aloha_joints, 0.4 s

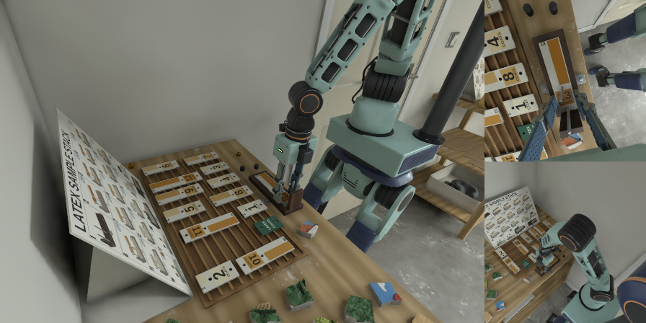R joints -33 28 -32 133 33 27 65, 379 26 39, 1 -1 -100, -100 1 -1, 41. Torso joints 397. Base. Camera 832 460 533, -47 -69 -55, -85 52 7
[-0.580, 0.484, -0.560, 2.316, 0.568, 0.465, 1.141, 0.30, 0.397, 0.000, 0.000, 0.000]

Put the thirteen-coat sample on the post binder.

[-0.574, 0.485, -0.554, 2.316, 0.575, 0.461, 1.136, 0.40, 0.397, 0.000, 0.000, 0.000]
